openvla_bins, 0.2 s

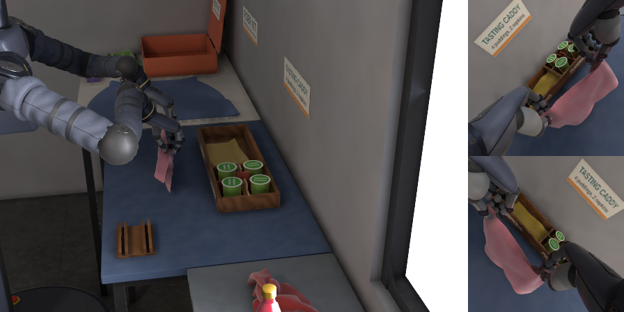R -200 -20 1884, 1 90 44, 91 -19 36, 0, tips 14 43 123, 22 54 127, 4 63 124, -13 52 121, -28 55 109. L -232 -96 2038, 2 90 44, -99 -3 10, 0, tips 17 -44 121, 21 -58 125, 4 -57 124, -13 -53 122, -28 -55 109. Base. Camera 960, -1 -90 -44

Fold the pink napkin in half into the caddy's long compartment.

142 114 156 130 129 127 0 128 128 128 128 128 128 128 128 128 128 128 128 128 128 128 143 114 156 128 127 125 1 128 128 128 128 128 128 128 128 128 128 128 128 128 128 128 128 128 128
